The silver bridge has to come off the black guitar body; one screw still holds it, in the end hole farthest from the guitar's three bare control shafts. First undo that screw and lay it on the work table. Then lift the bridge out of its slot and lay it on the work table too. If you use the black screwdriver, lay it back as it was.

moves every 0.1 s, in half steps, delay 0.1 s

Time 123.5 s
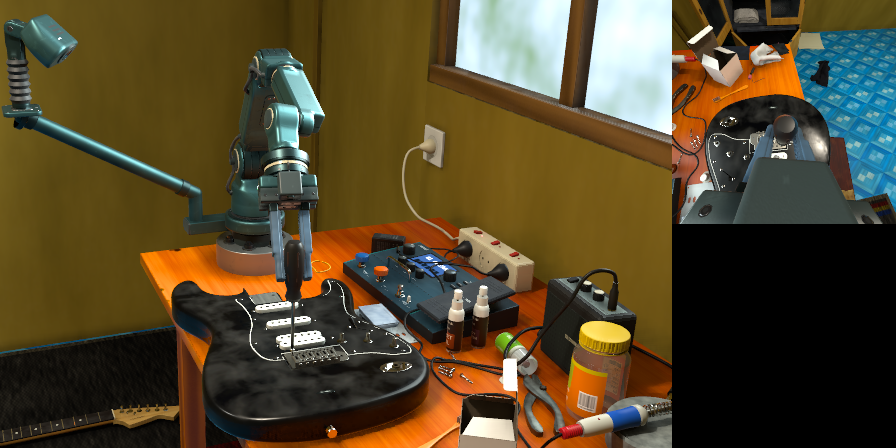C520 R492617521513576437402501480026

R503512502503448502500
R503512502502444504500
R505512503501434503500
R504510505501426503500
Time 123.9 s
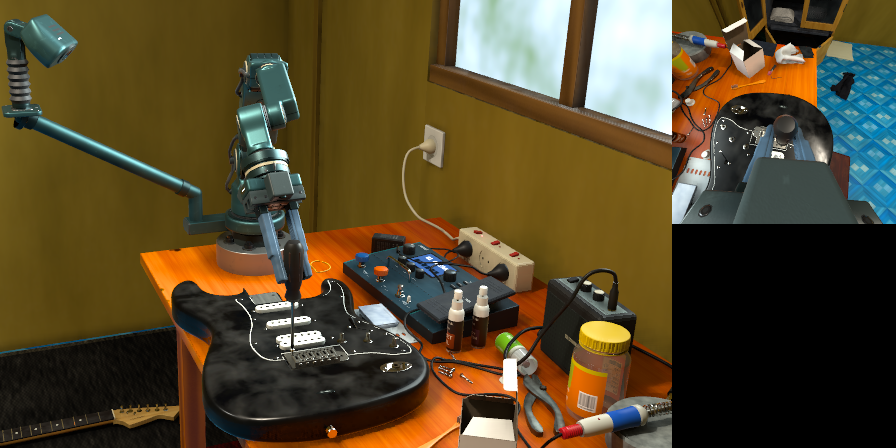C520 R493617521531577443412501453026

R504510505501424503500
R504510505501428503500
R502506504499454502500
R502502501499488502500
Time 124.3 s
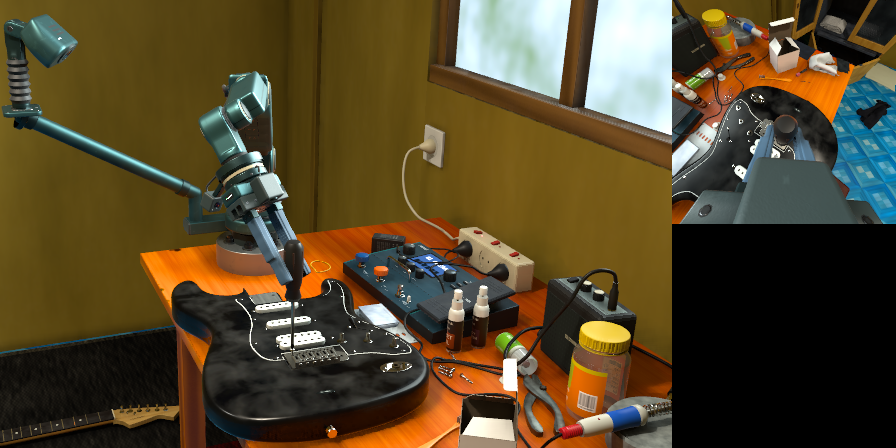C520 R493617521550577460437500423025

R501496498501528503500
R501492496502558501500
R498490496502572501500
R497492498500574500500
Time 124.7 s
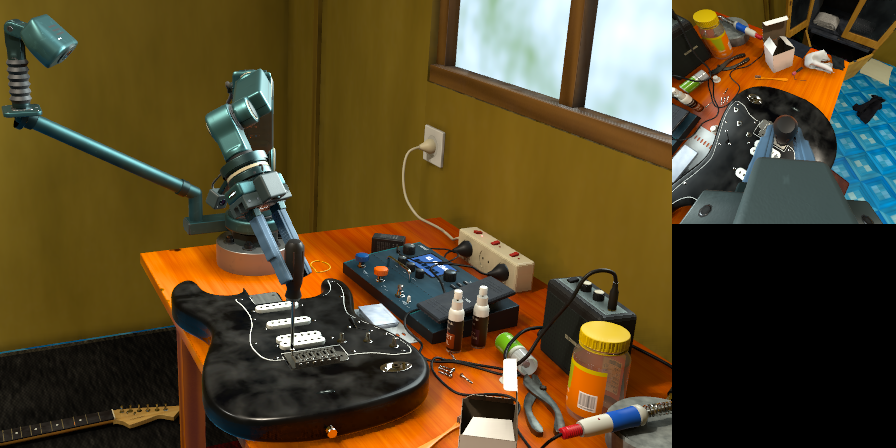C520 R493616521540577451422500437025

R497496498500566500500
R498498499498558499500
R498498499498552499500
R498498499498550499500
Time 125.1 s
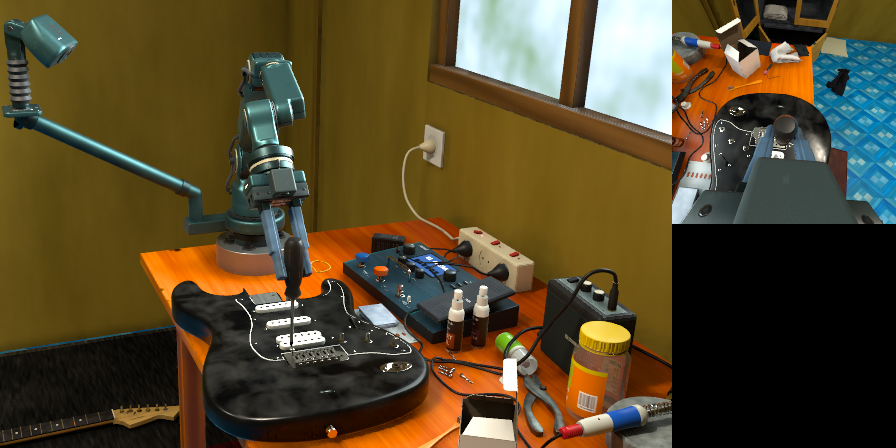C520 R492616521520577440405500468025

R499498497498548499500
R499498497498550499500
R498498499500554500500
R496500499500562500500
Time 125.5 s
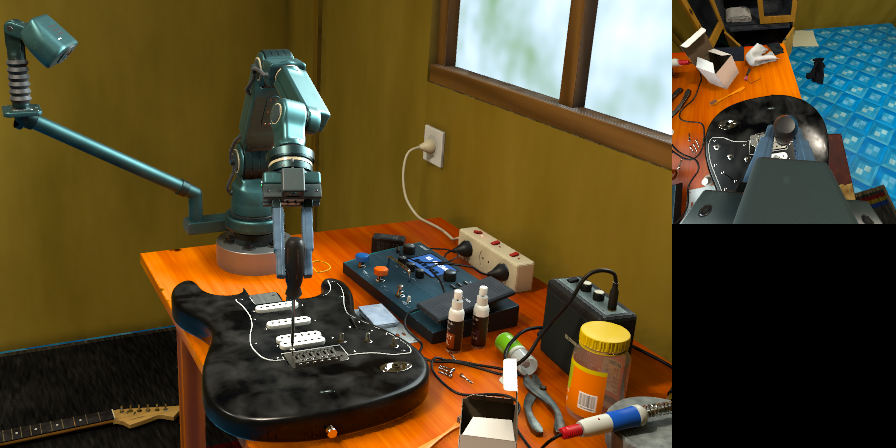C520 R492616521503577437400500495025

R494498498498572499500
R494498498498580499500
R494498498498578499500
R496500499498572499500
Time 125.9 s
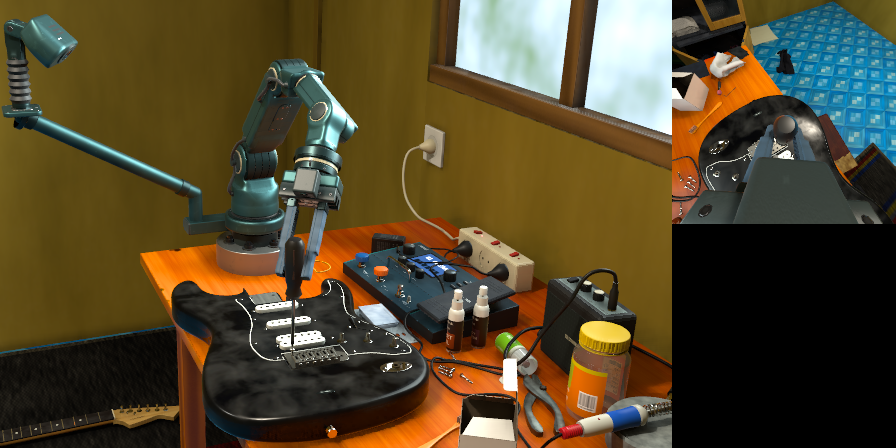C520 R492616520480577440405500531025

R496500502498556499500
R498502503500534500500
R499500502500516500500
hold
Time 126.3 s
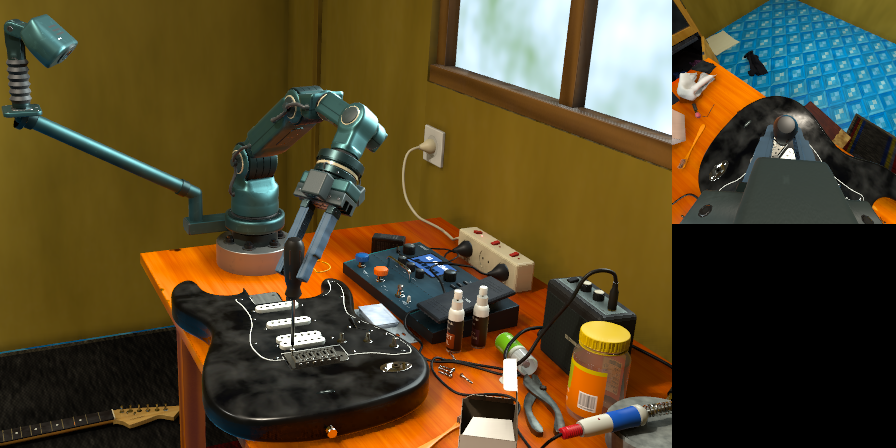C520 R491616521463577448418500558025

R500500500
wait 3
R500500500
R500502500
R500510500
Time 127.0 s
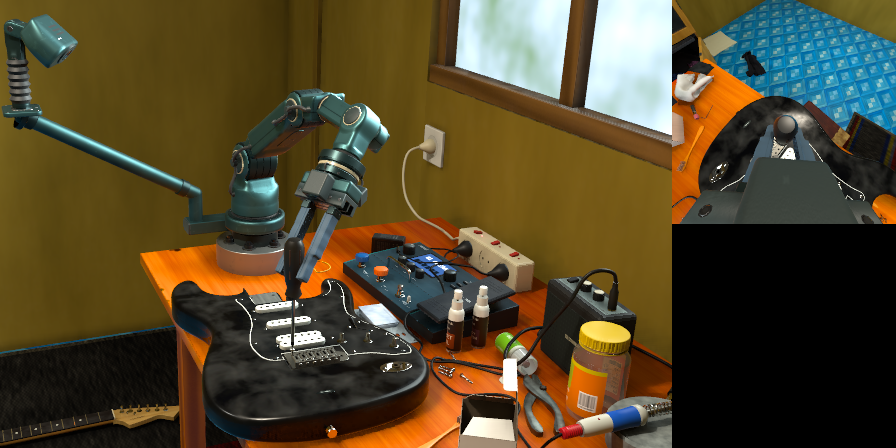C520 R491616521463577448419500559025

R500516500500498500500
R501514498500480500500
R503510499500460500500
R504510498500440500500
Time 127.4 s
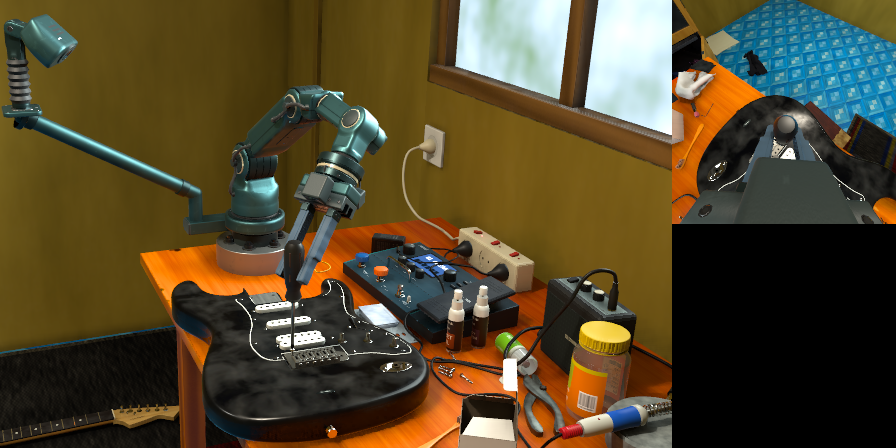C520 R491617521465577447416500555025

R506510499500428500500
R504510501501424498500
R506512502503424499500
R503510502502432501500
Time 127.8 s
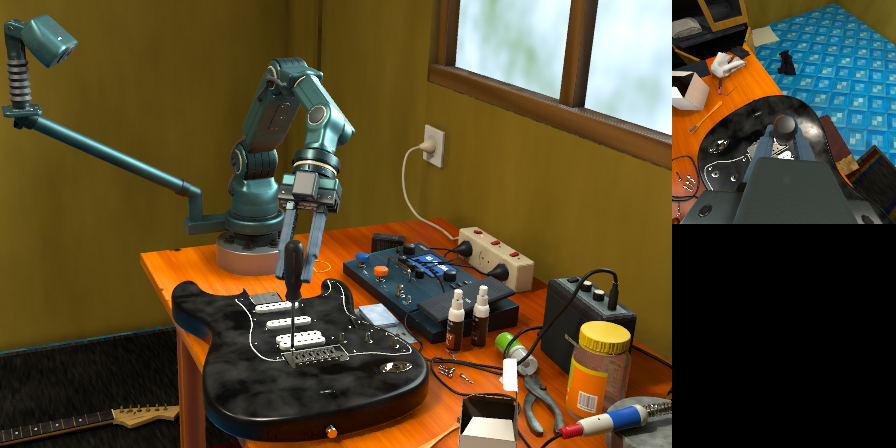C520 R492617520491577437401500514025

R503510502502440501500
R503510502502448501500
R502512501502452501500
R502512501502452501500
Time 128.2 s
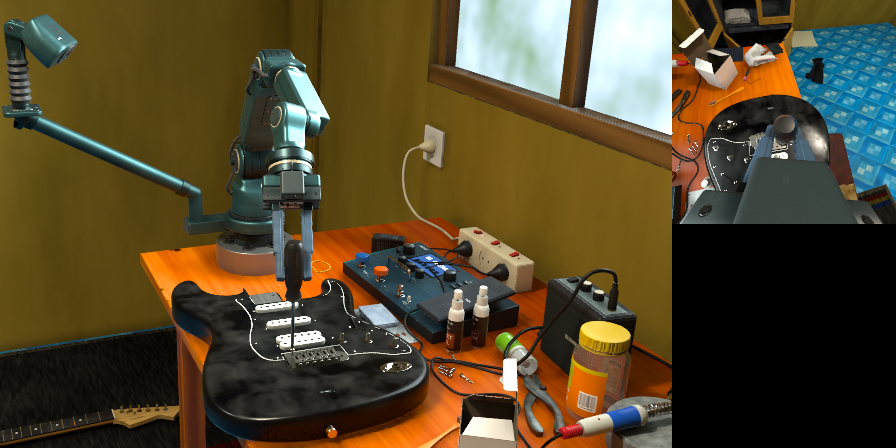C520 R492617521511577437401500483025

R502512501502452501500
R503512502502448501500
R505512503502442504500
R505512503501434503500
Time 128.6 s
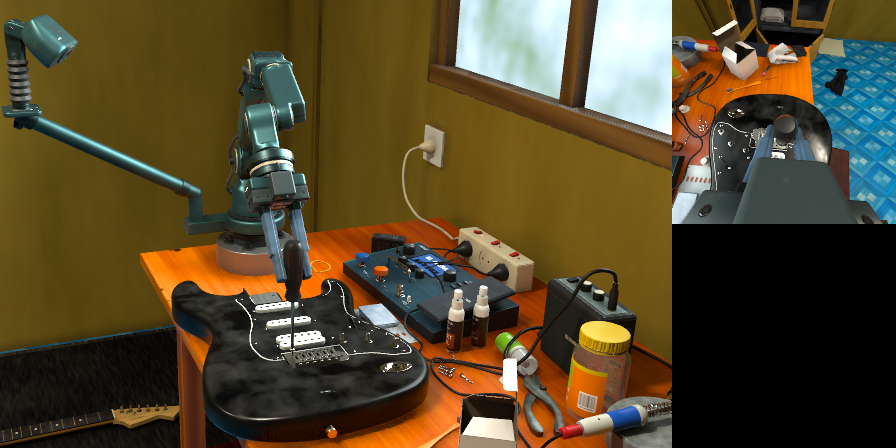C520 R493617521526577441408501460025

R505510503501426503500
R504510505501424503500
R504510505501428503500
R502506504501454503500
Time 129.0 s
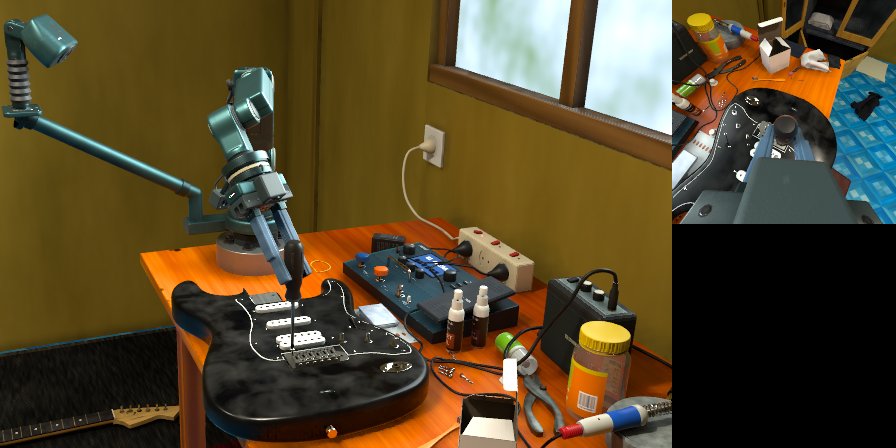C520 R493617521548577458434500425025

R502502501499488502500
R501496498499528502500
R499490497501558503500
R498490496502572501500
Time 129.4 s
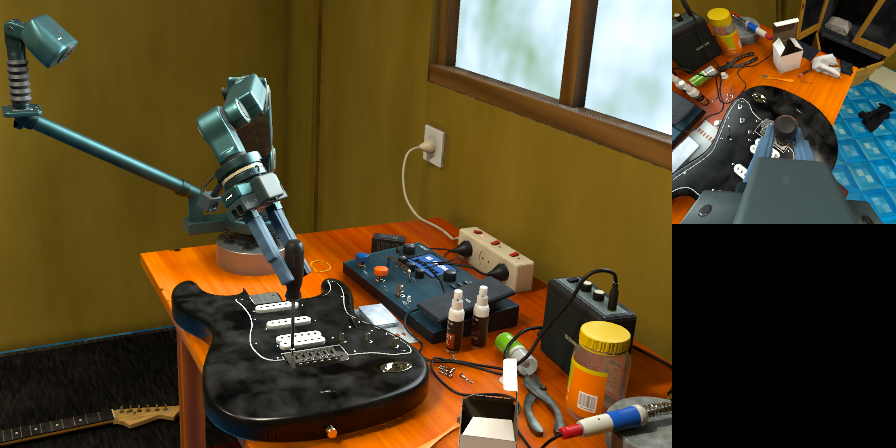C520 R493617521545577455430500429025

R497492498500574500500
R497496498500566500500
R498498499498560499500
R498498499498554499500
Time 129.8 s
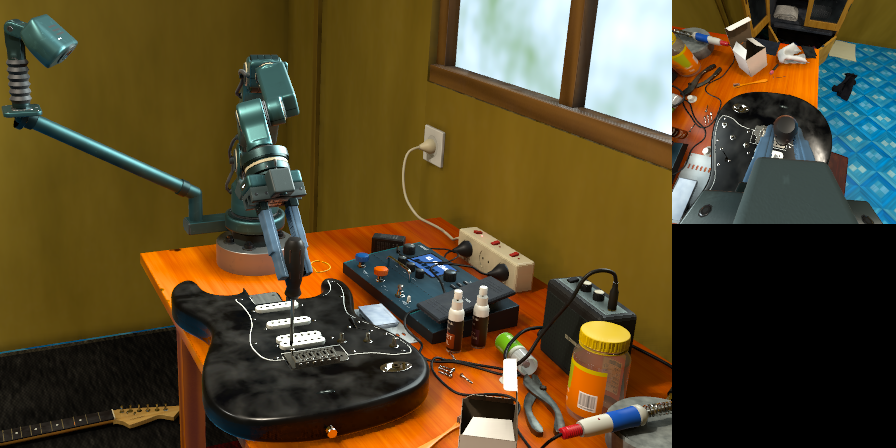C520 R493616521526578443409499458025

R498498499498550499500
R498498499498548499500
R498498499498548499500
R497500498501554498500
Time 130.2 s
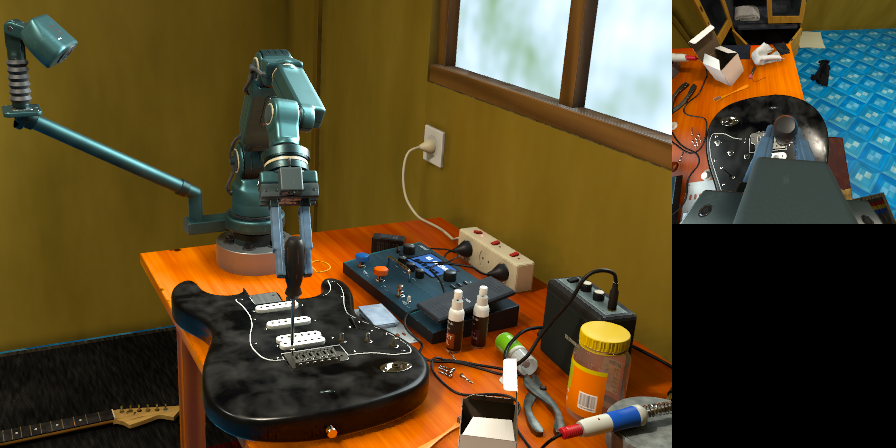C520 R492616521509577437401499485025

R497500498501562498500
R495498497498572499500
R494498498497580501500
R493498500497578501500
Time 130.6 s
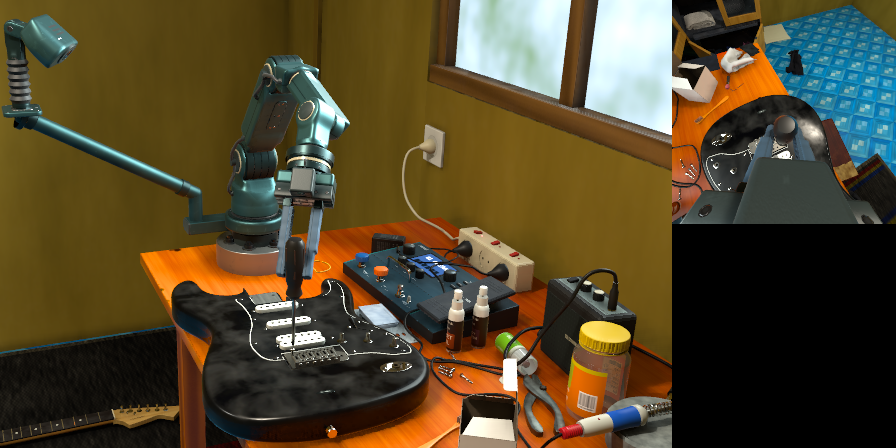C520 R492616520487578438402500520025

R494500501498570499500
R496500502498556499500
hold
R501500503500516500500
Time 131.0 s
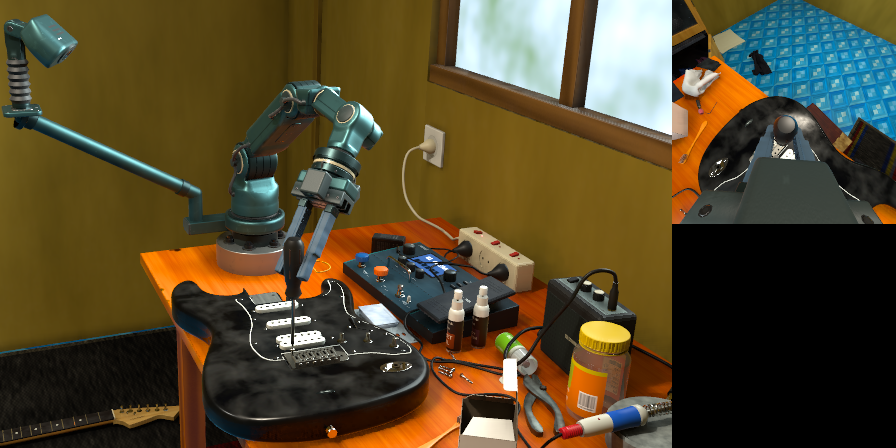C520 R491616520464577448418500557025

R500500500
hold
hold
R500500500
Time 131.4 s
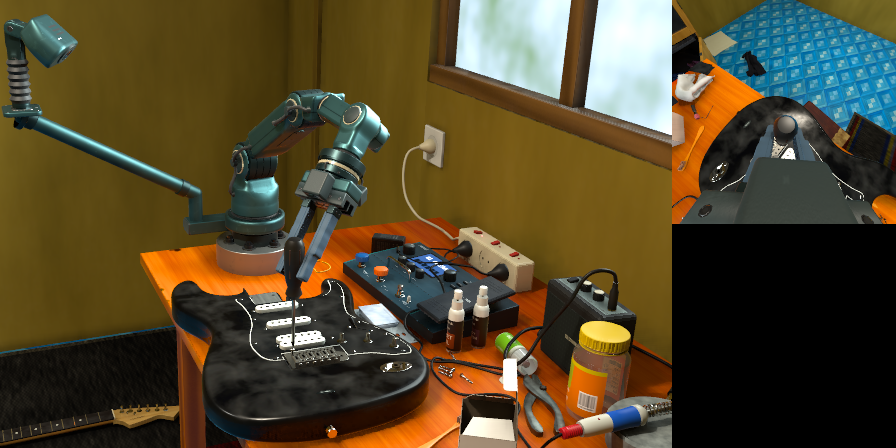C520 R491616520463577448419500559025

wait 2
R500500500
R499502502499502502500
R499510502
R500516500500498500500
R501514498500480500500
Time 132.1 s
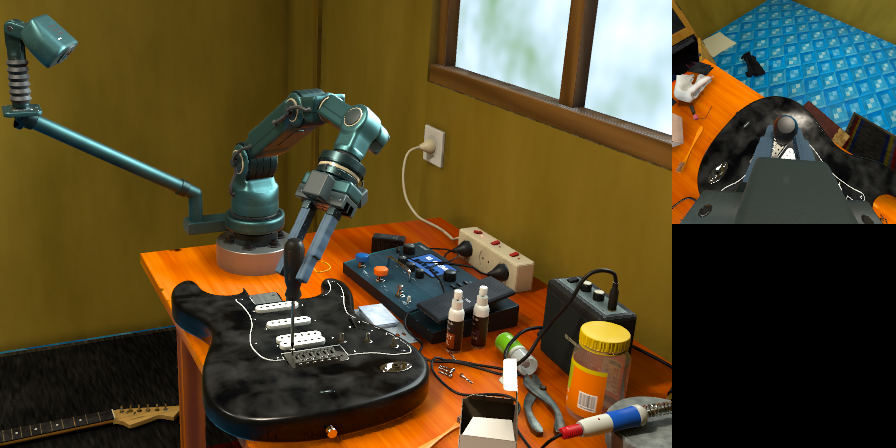C520 R491617521462577448419500559025

R503510499500460500500
R504510498500438500500
R506510499501426498500
R504512501503422499500
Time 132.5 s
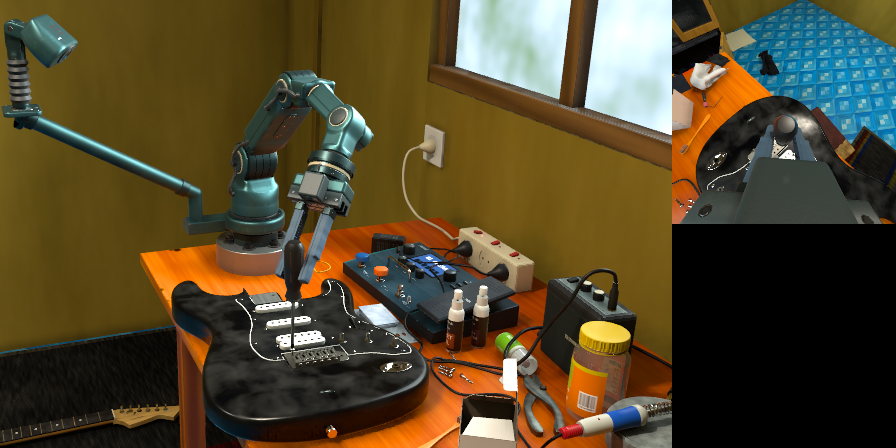C520 R491617520474576441408500539025

R505512503503424499500
R505512503502432501500
R503512502502442501500
R502510501502448501500
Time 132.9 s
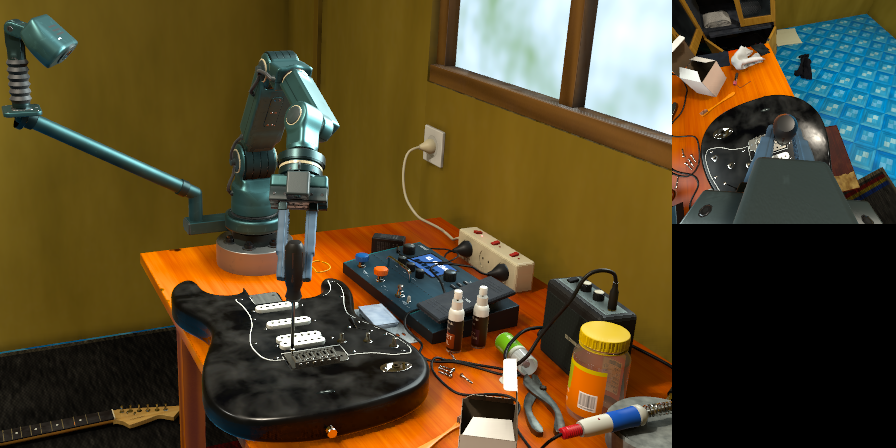C520 R492617520503576436400500495024

R502510501503452499500
R503510502503454499500
R503510502502452501500
R505510503502448501500
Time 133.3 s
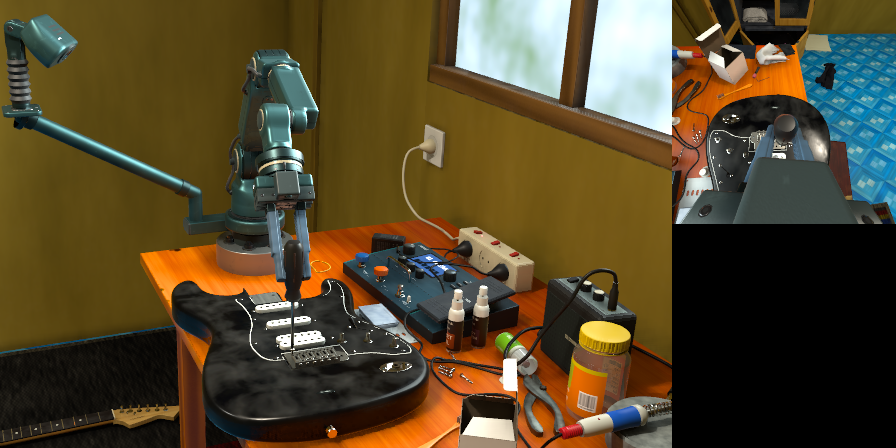C520 R492617520519576439405500470024

R505510503502444501500
R505510503502434501500
R507510504502426501500
R506510506502424501500
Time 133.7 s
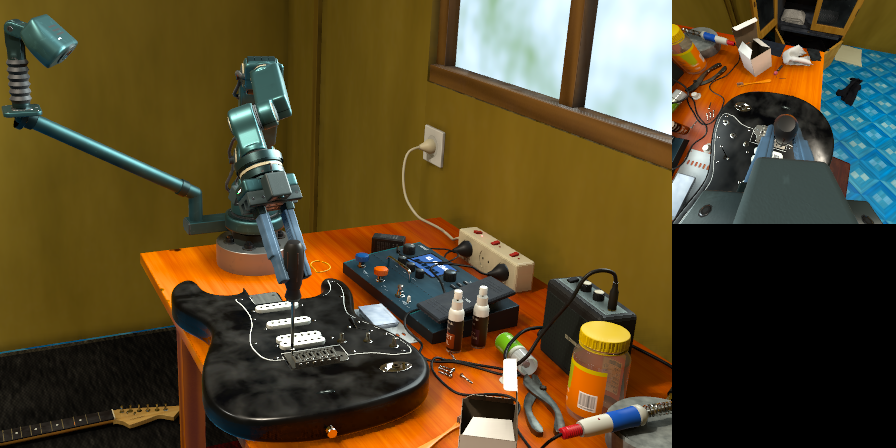C520 R493617521539577449420500440024

R506508506500428500500
R504506505499454502500
R503500502499488502500
R503494499502528501500
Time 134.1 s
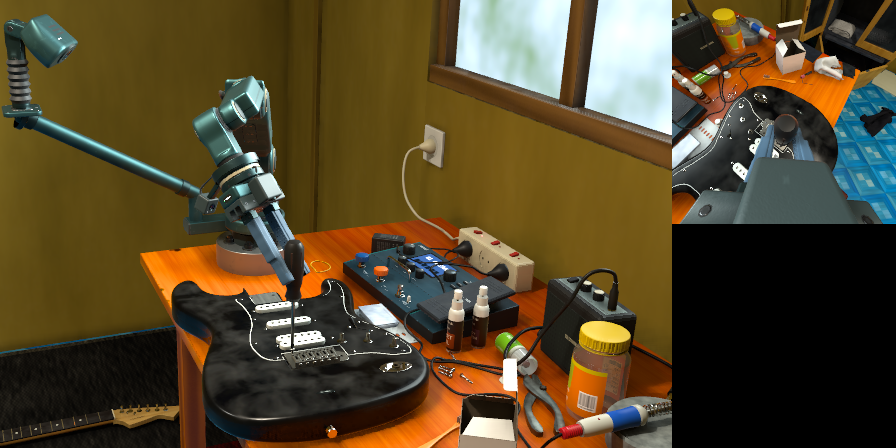C520 R493617521551576461440500420024

R499490497502558501500
R497490498502572501500
R497492498500574500500
R497496498500566500500
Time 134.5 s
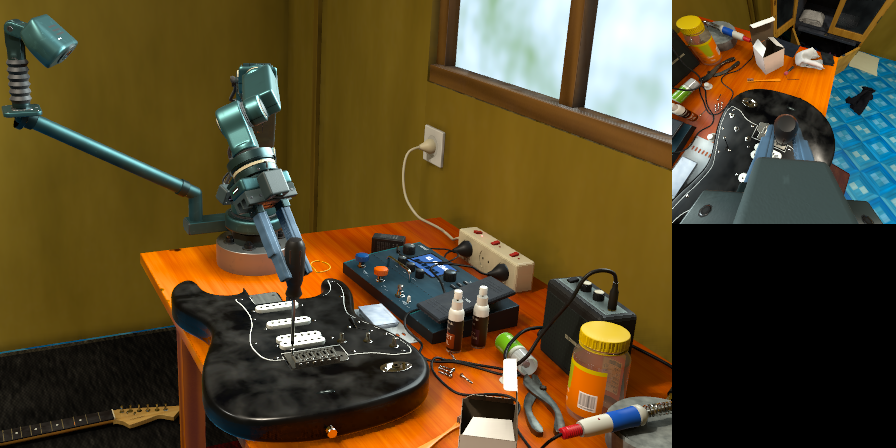C520 R493616521534577447416500446024

R498496499498560499500
R498498499498552499500
R498498499498550499500
R497498498498548499500
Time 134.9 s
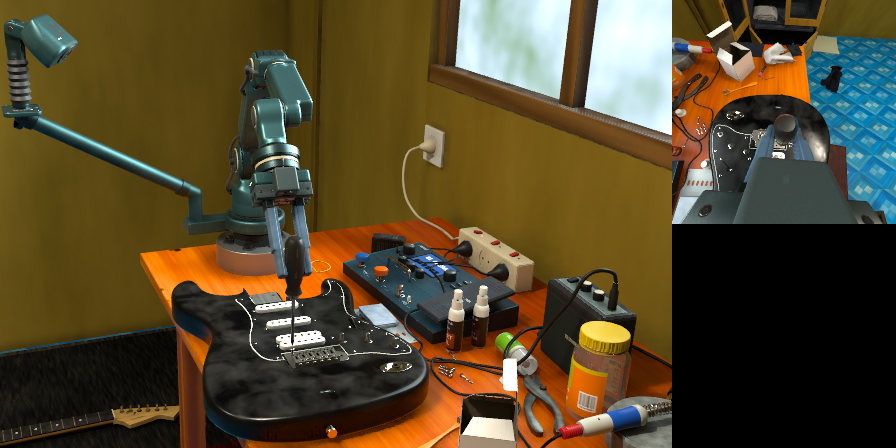C520 R493616521516577438403499475024

R497498498498550499500
R497500498500554500500
R497500498500562500500
R496498499498572499500
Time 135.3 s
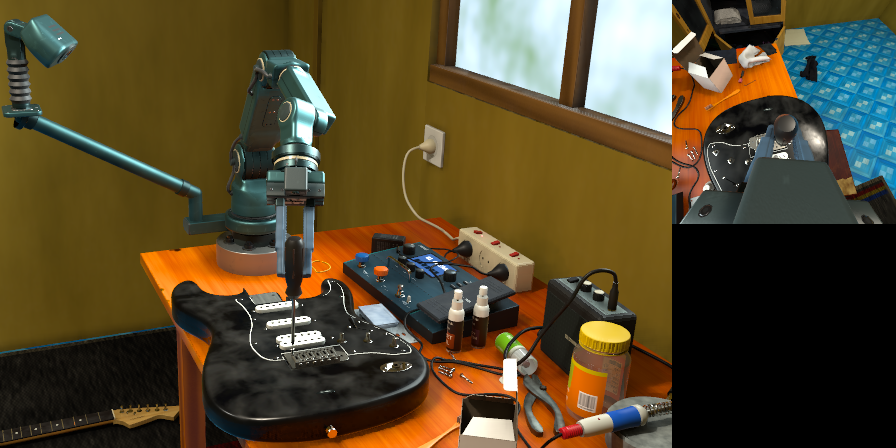C520 R492616520500577436400499500024

R496498499498580499500
R494498501498578499500
R496500499498570499500
R496500502498556499500
